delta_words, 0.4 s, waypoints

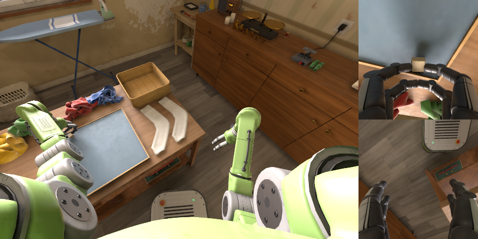R 261 671 277, 0 100 0, -100 0 -8, 126, tips 18 -74 147, 18 74 147, -18 74 147, -18 -74 147. L -657 715 368, -11 99 9, -65 0 -76, 20, tips 18 17 131, 18 -18 131, -18 -6 130, -18 6 130. Base. Camera 743, 0 84 55, 100 0 0

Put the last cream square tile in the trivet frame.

R right 0 tipaway 0 L right 10 up 29 near 43 cw 2 close 15t500492497i500510495m500510495r500490495 B500500500
